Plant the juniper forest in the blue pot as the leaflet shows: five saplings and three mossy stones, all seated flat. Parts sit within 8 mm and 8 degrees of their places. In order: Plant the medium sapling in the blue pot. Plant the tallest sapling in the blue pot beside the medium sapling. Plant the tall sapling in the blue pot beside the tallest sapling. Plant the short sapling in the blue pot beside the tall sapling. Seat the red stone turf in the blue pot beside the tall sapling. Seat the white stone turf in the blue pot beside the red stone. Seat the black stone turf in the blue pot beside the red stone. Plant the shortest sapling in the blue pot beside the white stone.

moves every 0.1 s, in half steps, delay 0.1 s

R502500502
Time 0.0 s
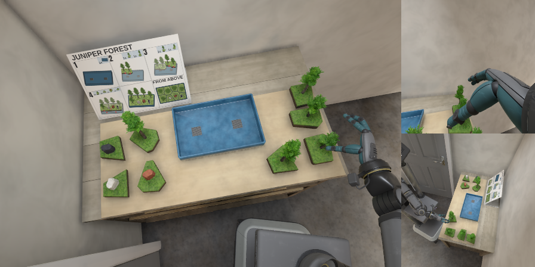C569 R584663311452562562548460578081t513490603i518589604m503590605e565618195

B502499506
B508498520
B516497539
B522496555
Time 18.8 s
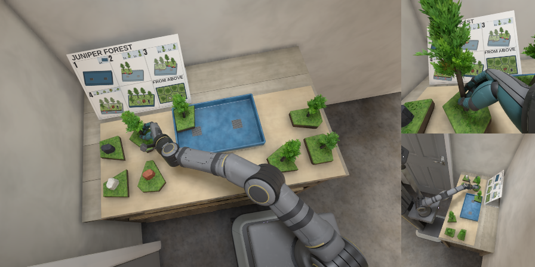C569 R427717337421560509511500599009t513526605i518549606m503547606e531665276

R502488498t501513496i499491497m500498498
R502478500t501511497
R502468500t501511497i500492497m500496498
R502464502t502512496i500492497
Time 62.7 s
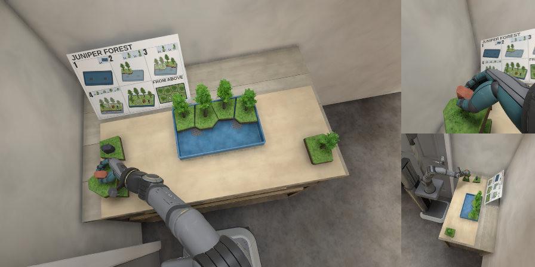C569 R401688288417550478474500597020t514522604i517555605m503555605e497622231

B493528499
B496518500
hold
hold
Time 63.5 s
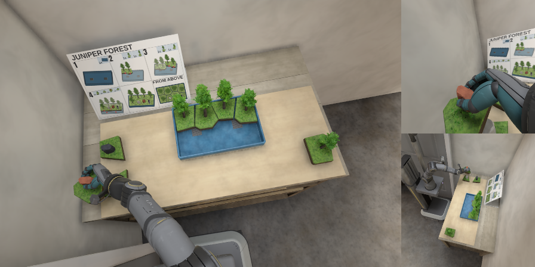C569 R394688286416550478474500597020t514522604i517555605m503555605e489622228

hold
hold
R525498513500502500500
R549498524500508500500
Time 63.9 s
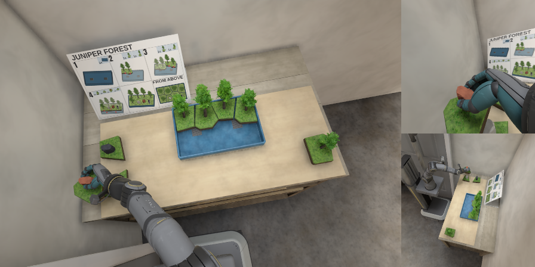C569 R394688286416550478474500597021t513522604i518555605m503555605e490622228

R578498538500518500500
R594498545500530500500
R598498545500542500500
R592498542500548502500
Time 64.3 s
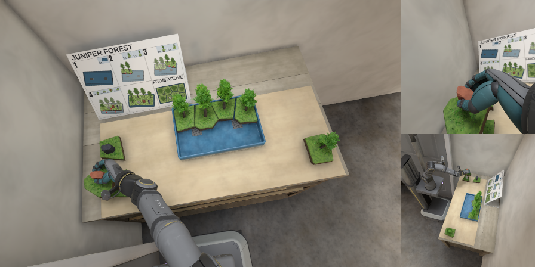C569 R406688292414550488486500599021t512522604i518555605m503555605e491620224

R586498536500552502500
R580500534500554502500
R578500532500556500500
R576500532500556500500
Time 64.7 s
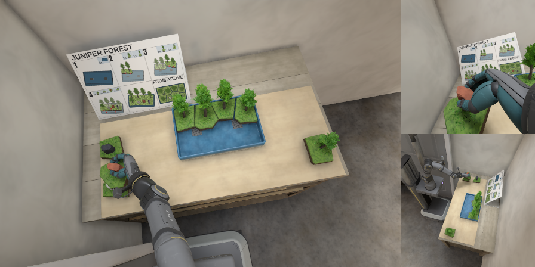C569 R418688298414549511513499599021t512522604i518555605m503555605e489617216

R576498532500556500500
R574498532500556500500
R574498532500556500500
R574498530500556502500
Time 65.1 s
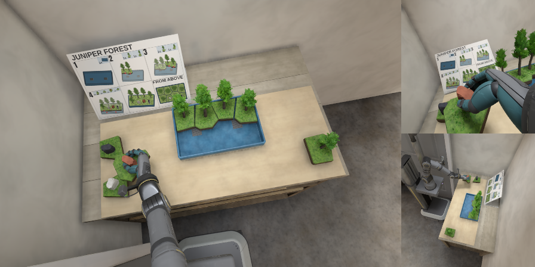C569 R429688304420549535540499592021t512522604i518555605m503555605e487616212

R574498530500556502500
R575498528500556502500t506524491
R575500528498556502500
R575500528498556502500
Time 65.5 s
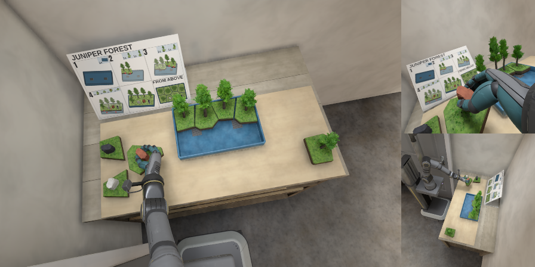C569 R441688309433548557564499577021t513522604i518555605m503555605e486616211

R575502528498556500500
R573504528498556500500
R573504528500556500500
R573504528500556502500
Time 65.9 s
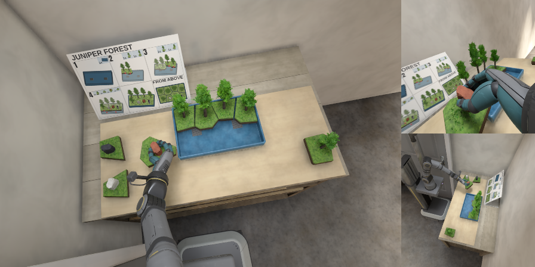C569 R452689314452548573583500555021t514522604i518555605m503555605e485617214

R571504529500556502500
R571504529500556502500
R571504529500556502500
R571504529500556502500
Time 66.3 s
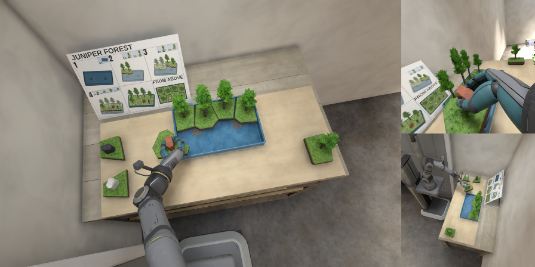C569 R464689318474548584596501529020t514522604i518555605m503555605e485619221

R571504529500556502500
R572504531500556502500
R572504531500554500500
R572506531500554500500
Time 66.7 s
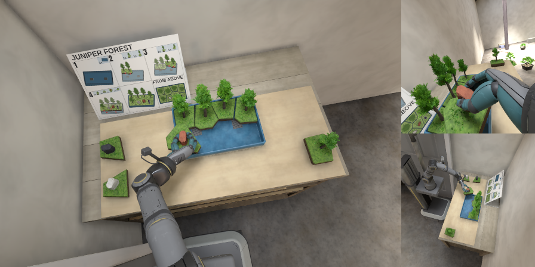C569 R475690323499547588600502501020t514522604i518555605m503555605e484623229

R572506531500554500500t503524492i498483494m501492496
R572508533500556502500
R572508533500556502500
R572510533500556502500
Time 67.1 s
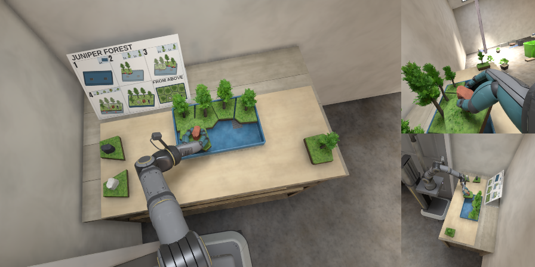C569 R486692328523548585596502472021t513522604i516555605m504555605e483629237

R570510533500554502500
R572514533500554502500
R574518534500554502500
R580526536500552500500
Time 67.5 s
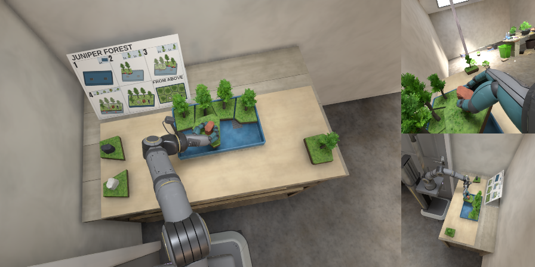C569 R498694332546548575584503446021t513522604i516555605m504555605e483638247

R580538536500544500500
R576548534500536500500
R557554525500524500500
R539554516
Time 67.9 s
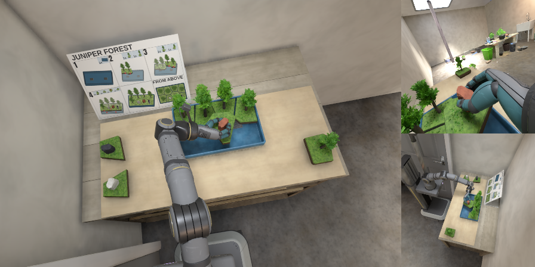C569 R509700337560549563571502430021t513522604i516555605m504555605e483651256

R520540507
R510524504502502500500
hold
R502502500
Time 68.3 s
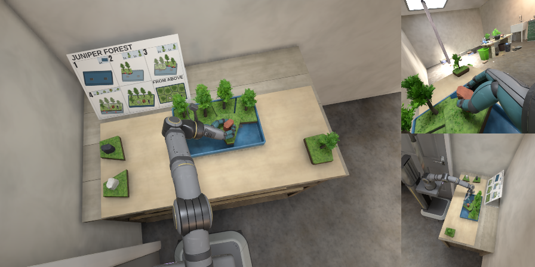C569 R512706338562548561569503428021t513522604i516555605m504555605e484656258

hold
hold
hold
R500502498496494500500
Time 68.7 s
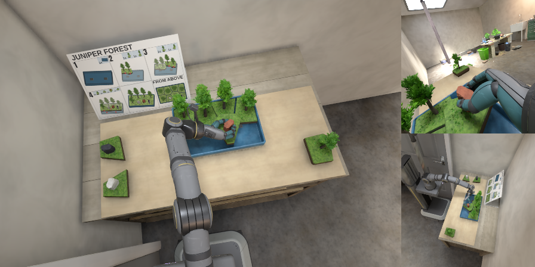C569 R512706338562548562569503428021t513522604i516555605m504555605e484656258

R500508498494490498500
R500516498492488498500
R500522498
R500524498
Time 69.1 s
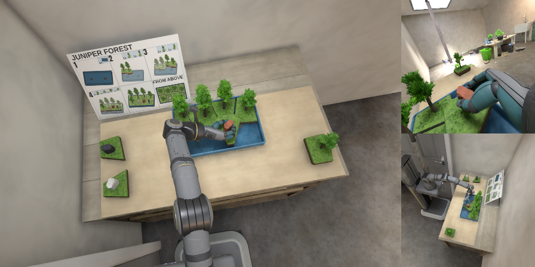C569 R512708338560550563572500431021t513522604i516555605m504555605e484655257

R500524498
R500522498t503525491i501484494m500493497
R500522500
R500524500
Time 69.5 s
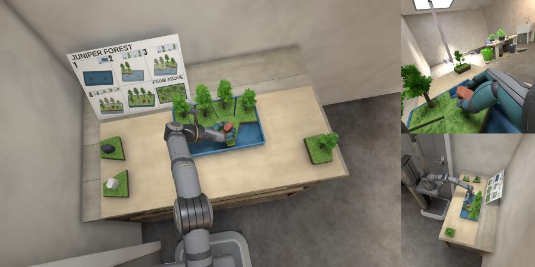C569 R512712338559550563573499432021t512522604i517555605m503555605e484657258

R502524500
R502522500
R502518498
R502514498
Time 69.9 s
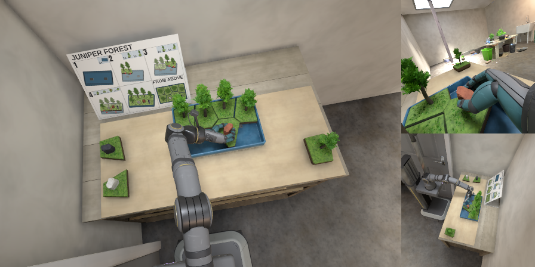C569 R512716338559550563573499432021t512522604i517555605m503555605e484659259

R500510498
R500504500
hold
hold
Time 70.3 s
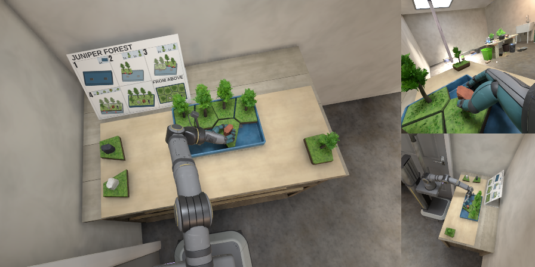C569 R512717338559550563573500432021t513522604i517555605m503555605e484660259

hold
R500502500t502519494i500488496m500494498
Rt501506499i500496499m500498500
Rt500499500i500501500m500501500
R502500500t500499500i500501500m500501500
R502498500t500499500i500502500m500502500
R498494496t500501500i499500500m500500499
R487484485t500497500i500503500m500503500
R471470471t500491499i500508500m500509500
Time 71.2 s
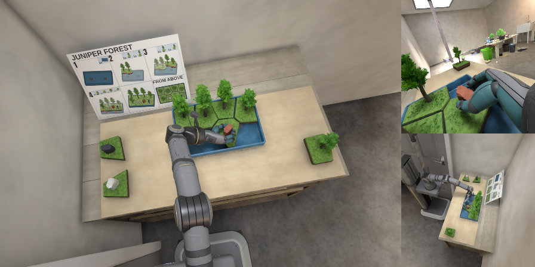C569 R512717338559550563573500432025t513519605i517557605m503557605e484659259

R446462455500492500500t500485499i501514500m500515500
R423458444500482500500t500485500i501516500m500516500
R413464440498470502500t500490500
R413472442498460502500
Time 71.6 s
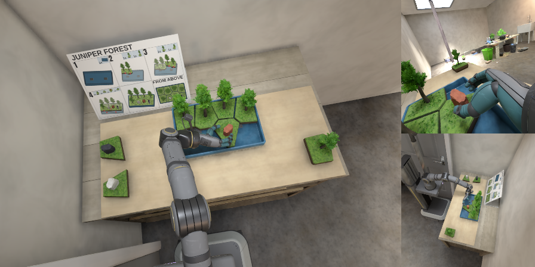C569 R504712332556550566576500435055t513505604i517572605m503572605e482649254

R421482450496454502500t500499500
R426488456496450502500
R428490459494448502500
R430490459494448502500
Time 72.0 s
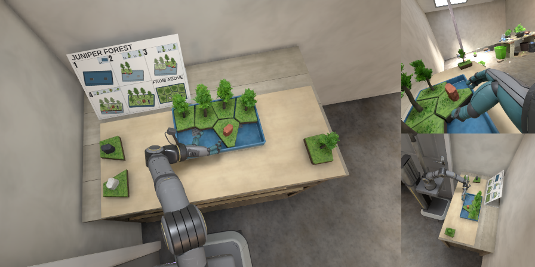C569 R491709325539552576589500455061t513502604i518576605m503575605e481638246

R430492461494448502500
R430492461494448502500
R430494463496446502500
R430492463496446500500
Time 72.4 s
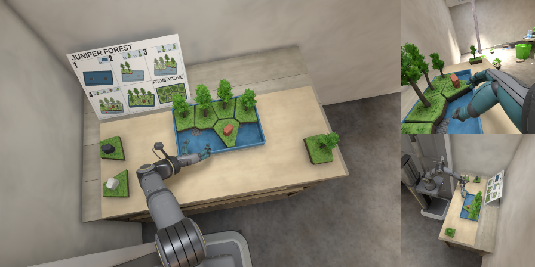C569 R479708319516554582598500481061t513503604i518576605m503575605e480630239

R430494465496446500500
R428494465494448500500
R428496467494448500500
R428496467494448500500
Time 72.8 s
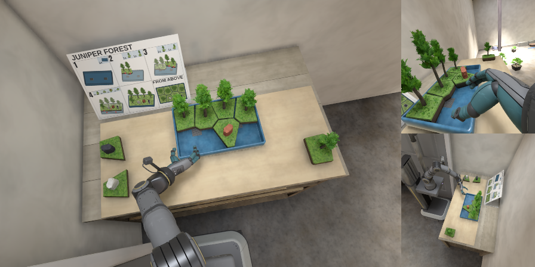C569 R468707314493556583600500508061t513503604i518576605m503575605e481625232

R430496465496448498500
R432498465496446498500
R432500463496446498500
R432502463496446498500
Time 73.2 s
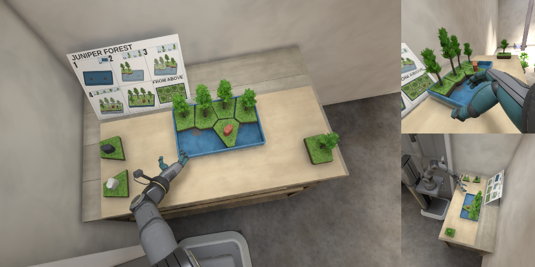C569 R456707309472558577594499535061t513503604i518576605m503575605e481622226

R432502461496448498500
R432502461496448498500
R432502459494448498500
R432502461496446498500
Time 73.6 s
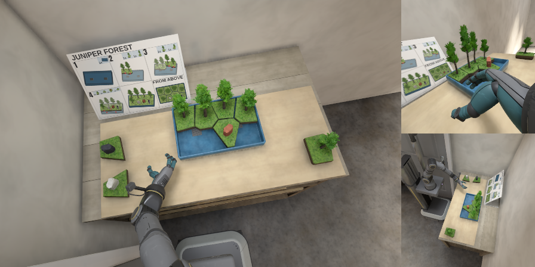C569 R445707303453560565581499559061t513503604i518576605m503575605e482620222

R432502461496446498500
R432504461496446498500
R432504461496448496500
R430504461496448496500
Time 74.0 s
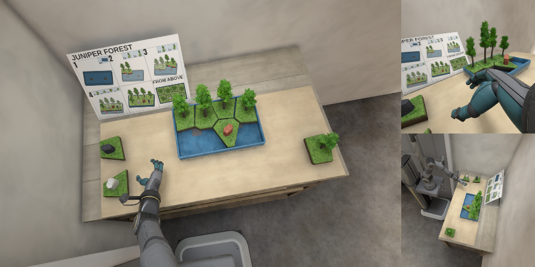C569 R436707297440561551564500577061t513503604i518576605m503575605e482619219

R428506461498448496500e508502508
R424510462498450496500
R420514464498456498500
R416518470500464498500
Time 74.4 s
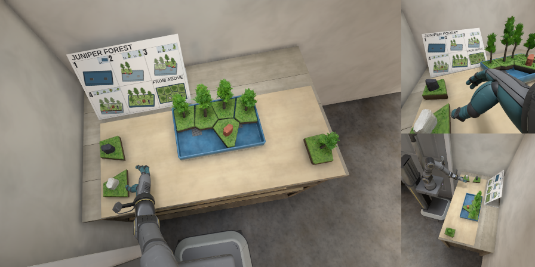C569 R423709290429564530539500592061t513503604i518576605m503575605e483619220

R425524480500476500500
R439526489500486500500
R460522498
R478514501
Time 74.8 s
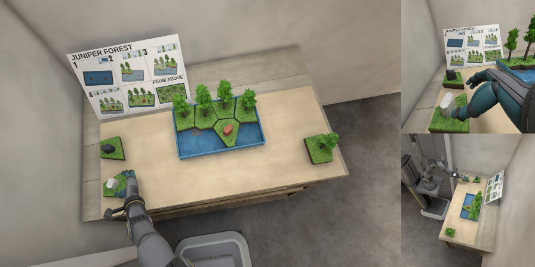C569 R412712286426564521527500596061t513503604i518576605m503575605e480622227

hold
hold
hold
hold
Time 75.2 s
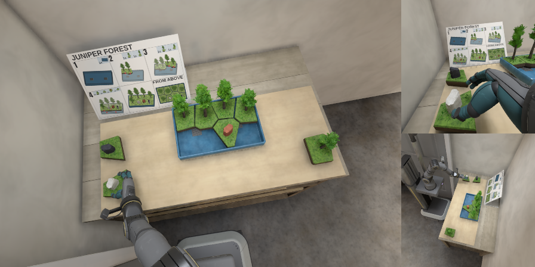C569 R410714286426564520526500596061t513503604i518576605m503575605e480623228

R492506502
R484512505t500501500
R474522507500498498500t500505500i500497500m501498500
R468528510t500503500i500498500
R464530510t500505500i500497500
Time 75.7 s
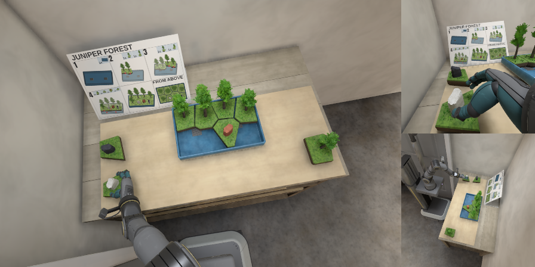C569 R406716287426564520526500597056t513505604i518574605m504574605e478625232

R464530510t501511500i500492500m500495500
R470524509t500505500i500495500
R480518507t500504500i500495500m500495500
R488512505t499503500i500495500m500495500
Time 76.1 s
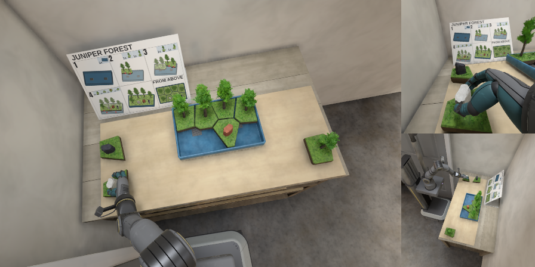C569 R402720289426565519525500597044t513512604i518568605m504570605e475629236

Ri500495500m500495500
Rt500504500i500495500m500495500
Rt500504500i500495500m500495500
Rt500499500i500495500m499500500
Ri500497500m500501500
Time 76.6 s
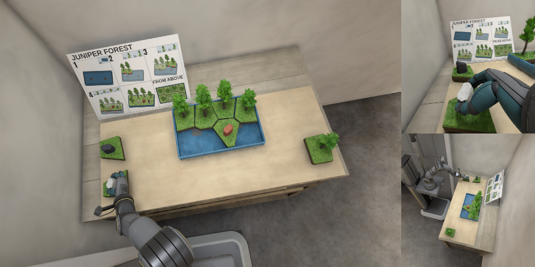C569 R401721289426565520525500597038t513513605i518561606m503565605e474630237

Rt501510498i500495499m500497499
Rt501520496i500490498m500493499
R502494500
R502488500i499489497m500493498
R502476500t501518496
R502468500t502519496i499488497m501492498
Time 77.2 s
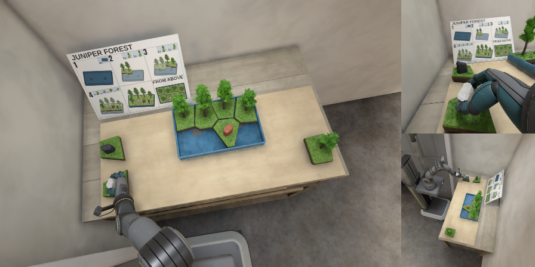C569 R401720289426565520526500597034t512516604i517560605m503564605e474630236

R502466500t503522495i500488497m501492498
R502470500t503524494i500486497m501491498
R502476500t503525493i500486496m500490498
hold
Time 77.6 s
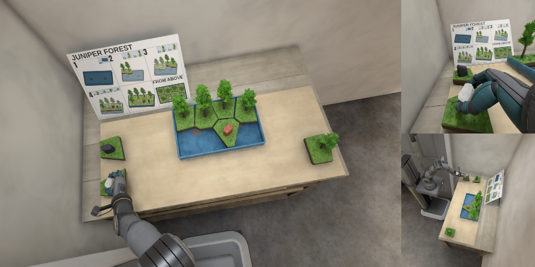C569 R401716289426565520525500597033t512516604i518559605m504564605e475627233

Rm500490497
hold
hold
R512474507500502500500
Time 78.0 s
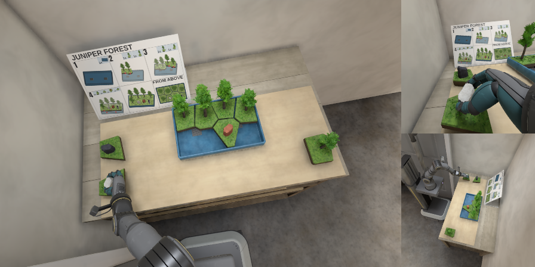C569 R401715289426565519525500597033t512516604i518559605m503564605e475626232

R527454513500506500500
R553436525500516500500
R578434534498526498500
R592442540498536498500
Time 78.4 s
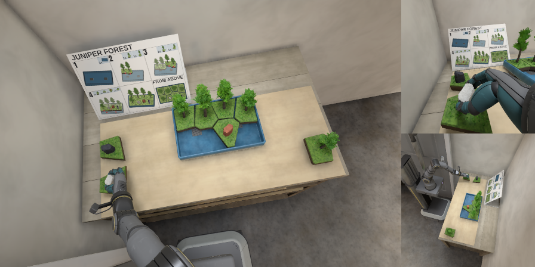C569 R406708292428565524531500595033t512516604i518559605m503564605e478622226

R598452541498544496500
R598462543498550496500
R598468543498552496500
R598472543498554496500
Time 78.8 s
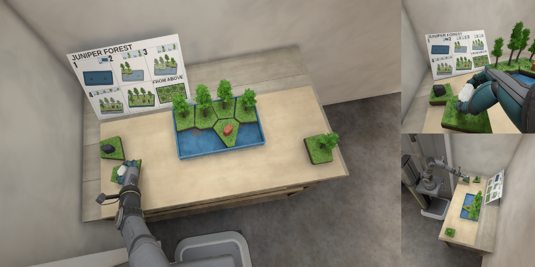C569 R421702298436566539552500585033t512516604i518559605m503564605e480618218

R598474543498554496500t504525493
R598478541496554496500
R598480543496554496500
R598482543496552496500
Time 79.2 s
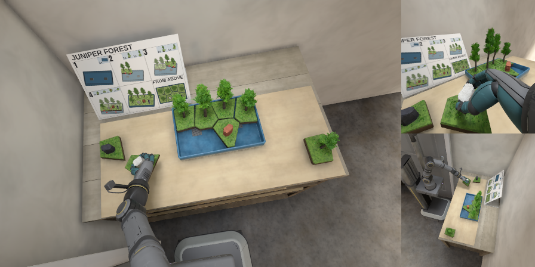C569 R436698305450568554574500568033t513516605i518559605m503564605e481618217

R598484543496552498500
R600486545496552498500
R600488545496554498500
R598490545496554498500
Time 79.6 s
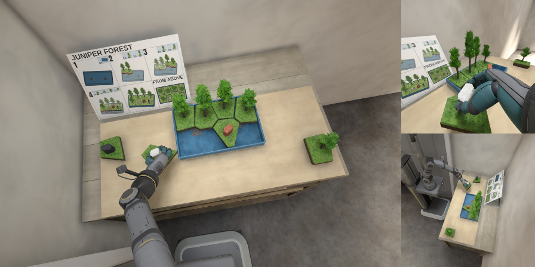C569 R451696312467570564589501545033t513516605i518559605m503564605e482618219

R598494545496554498500
R598496545496552498500
R598498545496552498500
R598500547496552498500
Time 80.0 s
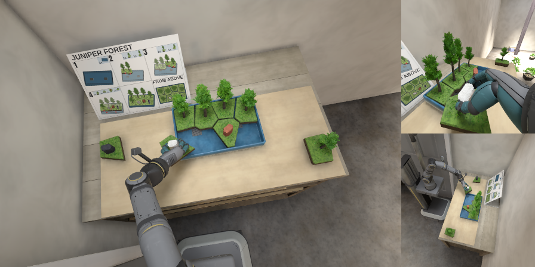C569 R466696319486572568598501520033t513516605i518559605m503564605e482621225

R598502547496552498500
R601508549496552500500
R598514547496550500500
R596524545496544500500
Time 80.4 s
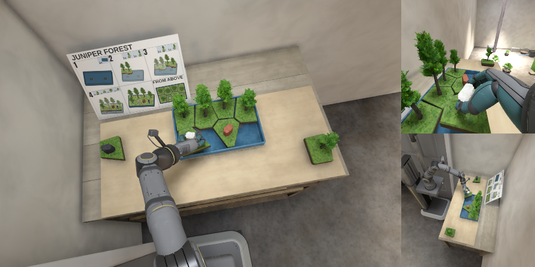C569 R481697326505573568600500493033t513516605i518559605m503564605e483626233

R588534542496534500500
R568544533498522500500
R545546522500514500500
R525536511
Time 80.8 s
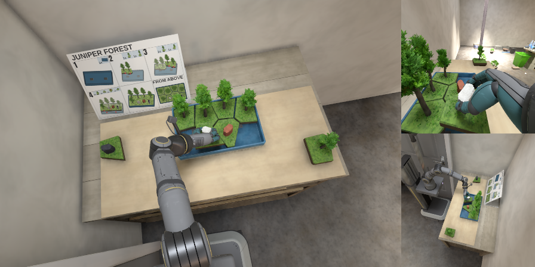C569 R493703332515574565597500477032t513516605i518559605m503564605e484632241

R512522503
R504510500
hold
hold
